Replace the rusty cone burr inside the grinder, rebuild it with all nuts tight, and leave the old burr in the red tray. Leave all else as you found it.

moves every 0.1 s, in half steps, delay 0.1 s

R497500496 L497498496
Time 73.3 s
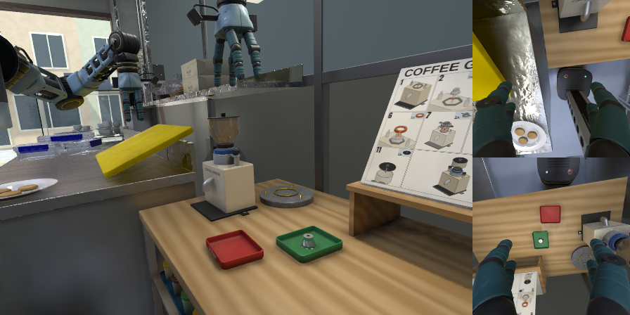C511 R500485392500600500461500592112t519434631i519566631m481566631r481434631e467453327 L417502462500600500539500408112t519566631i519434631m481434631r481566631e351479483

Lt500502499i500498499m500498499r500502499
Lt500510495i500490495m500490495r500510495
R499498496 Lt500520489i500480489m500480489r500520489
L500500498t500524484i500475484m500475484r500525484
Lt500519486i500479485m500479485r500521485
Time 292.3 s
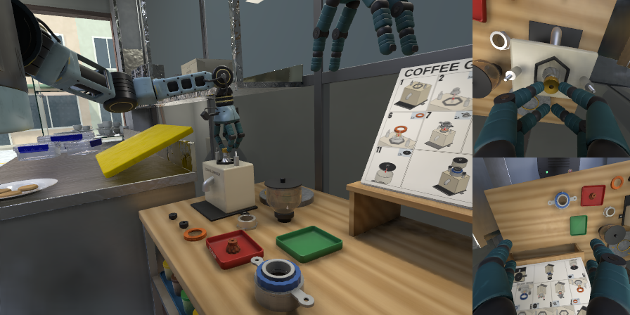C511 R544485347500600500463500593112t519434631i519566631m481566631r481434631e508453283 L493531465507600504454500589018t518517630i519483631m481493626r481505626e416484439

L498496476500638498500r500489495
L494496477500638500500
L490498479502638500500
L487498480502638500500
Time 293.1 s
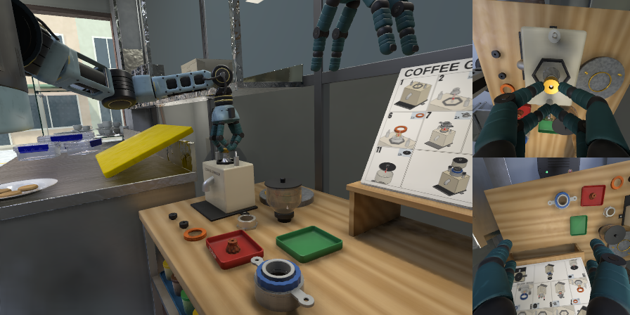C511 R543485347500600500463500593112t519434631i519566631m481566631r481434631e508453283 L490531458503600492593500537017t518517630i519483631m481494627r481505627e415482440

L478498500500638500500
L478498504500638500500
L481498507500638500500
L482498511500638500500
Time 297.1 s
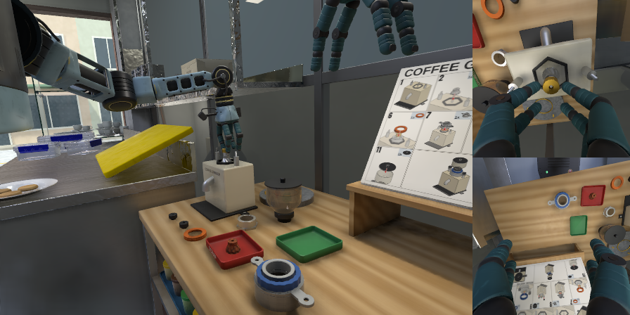C511 R543485347500600500463500593112t519434631i519566631m481566631r481434631e508453283 L492531466506600505437500578030t518523631i519477631m481477631r481523631e416484439

L489498506502406500500
hold
hold
hold
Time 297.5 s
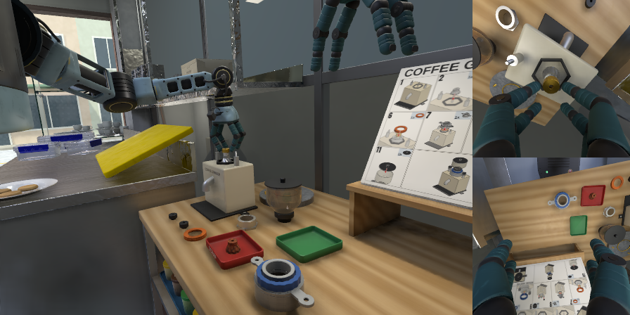C511 R543485347500600500463500593112t519434631i519566631m481566631r481434631e508453283 L491531467503600508411499546030t518523631i519477631m481477631r481523631e416485439

L497498496500500498500
hold
hold
L499498496500502500500t500495500i500505500m500505500r500496500
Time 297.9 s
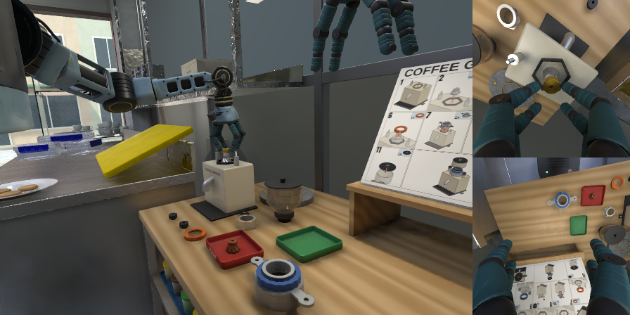C511 R543485347500600500463500593112t519434631i519566631m481566631r481434631e508453283 L491531467504600508411500546030t518523631i519477631m481477631r481523631e415485439

L499498496500504500500
L501498496500510500500i500505500r500496500
L501498496500516500500t500496500i500505500m500505500r500496500
L503498495500534500500t500499500i500502500m500502500r500499500
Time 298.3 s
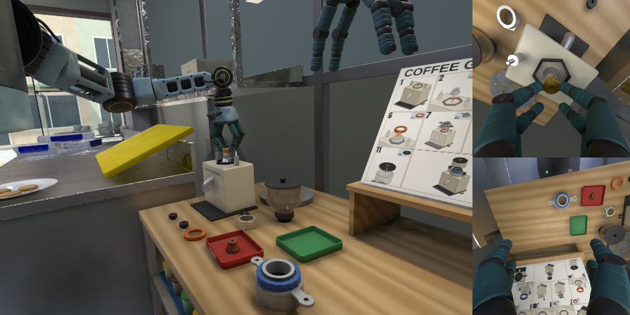C511 R543485347500600500463500593112t519434631i519566631m481566631r481434631e508453283 L491531467504600507413500549022t518519631i519481631m481481631r481519631e416485439

L505498493500554500500t500493498i500511496m500510497r500491497
L508498489500586500500t500487495i500520492m500517493r500483493
L509498482500614500500t500484493i500524488m500521490r500479490
L507496479500630500500i500523489m500515492r500484492
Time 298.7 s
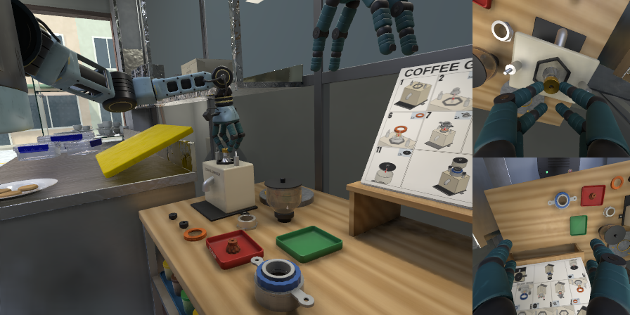C511 R543485347500600500463500593112t519434631i519566631m481566631r481434631e508453283 L492531465507600504445500583018t518517630i519483631m481494627r481507626e416484439

L504496477500636500500t500484494i500525489m500511495r500488495
L498496476500638500500m500511495
L494496477502638500500
L490496479500638498500
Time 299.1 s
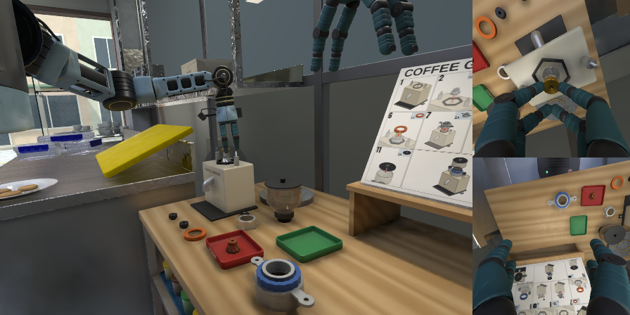C511 R544485347500600500463500593112t519434631i519566631m481566631r481434631e508453283 L493531462508600499514500599017t518517630i519483631m481495627r481506627e415483440

L487496480500638500500
L483496485500638500500t500485494i500524489m500510495r500490495
L482498487500638500500t500486495i500523490r500491496
L478498491500638500500i500522491m500508496r500492496
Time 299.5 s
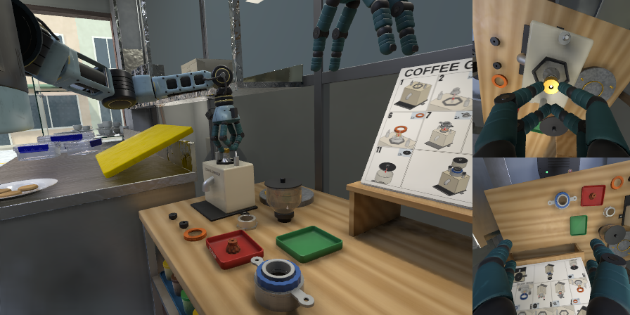C511 R544485347500600500463500593112t519434631i519566631m481566631r481434631e508453283 L491531459504600493583500556017t518517630i519483631m481494627r481506627e415482440

L479498495500638500500t500487495i500521491r500493496
L478498500500638500500m500507496
L478498504500638500500t500488496i500520492m500507497r500494497
L481498507500638500500m500506497
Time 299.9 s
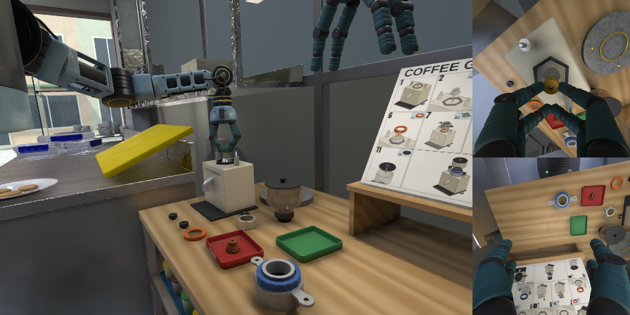C511 R543485347500600500463500593112t519434631i519566631m481566631r481434631e508453283 L487532458498600492597500475018t518517631i519483631m481494627r481506627e415481440

L484498511500640500500m500507497
L486496514500640498500
L488498516500638500500
L495498519502638500500i500519492m500506497r500495497
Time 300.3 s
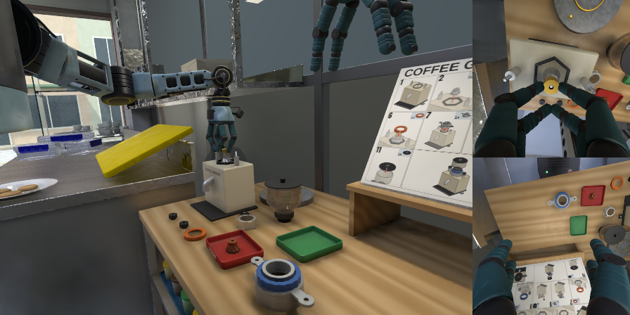C511 R543485347500600500463500593112t519434631i519566631m481566631r481434631e508453283 L484531461492600496546500411018t518517631i519483631m481494627r481506627e415480441

L499498518502638500500t500488496i500517493m500505498r500495498
L503496518500638500500t500489496m500504498r500496498
L505498515500630500500
L506498509500592500500i500516493r500496498
